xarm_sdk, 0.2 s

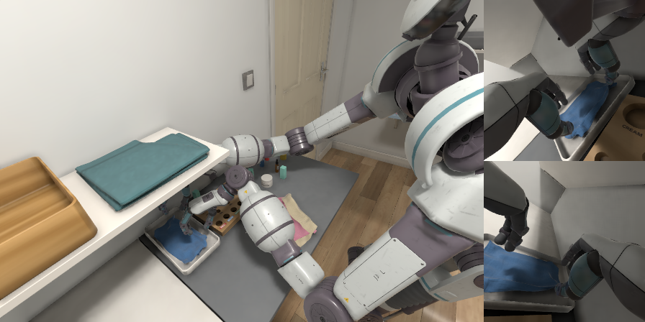R 864 61 92, 22 24 -95, 66 68 32, 45, tips 21 25 153, 30 91 154, 6 91 154. L 724 128 91, 25 21 -94, -73 -59 -33, 44, tips 21 -26 153, 30 -90 155, 6 -90 155. Base. Camera 358 603 755, 27 -78 -57, -96 -27 -9
right.set_servo_cartesian([864.3, 61.2, 91.9, 161.0, -0.1, 136.2])
right.set_gripper_position(323)
right.move_thumb(21.1, 25.3, 153.3)
right.move_index(30.1, 90.9, 154.4)
right.move_middle(5.8, 91.1, 154.5)
left.set_servo_cartesian([724.1, 128.3, 91.4, -160.7, 0.3, -50.9])
left.set_gripper_position(311)
left.move_thumb(21.2, -26.2, 153.5)
left.move_index(30.1, -90.2, 154.8)
left.move_middle(6.1, -90.1, 154.5)
base.move(0.0, 0.0, 0.0)

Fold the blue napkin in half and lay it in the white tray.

right.set_servo_cartesian([862.5, 61.9, 108.0, 160.4, 0.1, 136.7])
right.set_gripper_position(372)
right.move_thumb(21.1, 20.3, 153.3)
right.move_index(30.1, 94.9, 154.4)
right.move_middle(5.8, 95.1, 154.5)
left.set_servo_cartesian([723.2, 128.5, 107.4, -160.5, 0.6, -51.7])
left.set_gripper_position(361)
left.move_thumb(21.2, -21.2, 153.5)
left.move_index(30.1, -94.2, 154.8)
left.move_middle(6.1, -94.1, 154.6)
base.move(-0.2, 0.0, 0.0)
